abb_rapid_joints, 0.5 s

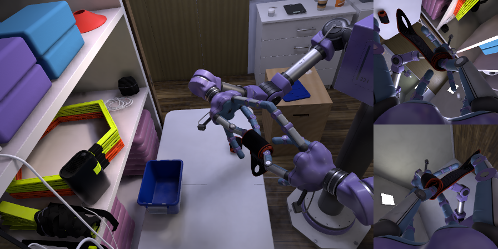R joints 54 10 75 133 -125 -111, 687 -85 546, 0 98 -22, -98 -4 -20, 3, tips 0 -9 182, 116 0 177, 1 13 182, -126 0 173. L joints 53 -1 78 121 -122 -95, 682 -8 554, 0 -97 -23, 100 1 -4, 24, tips 0 22 179, 146 0 157, 0 -22 179, -146 0 157. Camera 1078 303 1140, -30 -66 -69, -83 54 -15
T_ROB_R: MoveAbsJ [53.5,9.8,74.5,133.2,-125.0,-110.8], vmax, fine, tool0;
T_ROB_R: g_MoveTo 2.7;
T_ROB_R: Set_thumb [0.0,-8.9,181.7];
T_ROB_R: Set_index [115.6,0.1,177.1];
T_ROB_R: Set_middle [0.8,13.4,181.9];
T_ROB_R: Set_ring [-126.4,0.1,172.8];
T_ROB_L: MoveAbsJ [53.2,-0.7,77.6,121.1,-121.7,-95.4], vmax, fine, tool0;
T_ROB_L: g_MoveTo 24.0;
T_ROB_L: Set_thumb [0.0,21.7,178.6];
T_ROB_L: Set_index [145.7,-0.2,157.3];
T_ROB_L: Set_middle [0.0,-22.0,178.7];
T_ROB_L: Set_ring [-146.2,0.0,157.4];

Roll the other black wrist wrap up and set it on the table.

T_ROB_R: MoveAbsJ [53.5,9.8,74.6,133.2,-124.9,-110.8], vmax, fine, tool0;
T_ROB_R: g_MoveTo 0.0;
T_ROB_R: Set_thumb [0.0,4.4,174.6];
T_ROB_R: Set_index [115.5,0.1,177.2];
T_ROB_R: Set_middle [-0.3,-5.4,171.5];
T_ROB_R: Set_ring [-128.6,0.1,171.7];
T_ROB_L: MoveAbsJ [52.8,-0.5,77.5,121.3,-121.9,-110.5], vmax, fine, tool0;
T_ROB_L: g_MoveTo 10.5;
T_ROB_L: Set_thumb [0.0,14.1,178.7];
T_ROB_L: Set_index [145.7,-0.2,157.2];
T_ROB_L: Set_middle [0.0,-14.5,178.9];
T_ROB_L: Set_ring [-146.3,0.0,157.7];
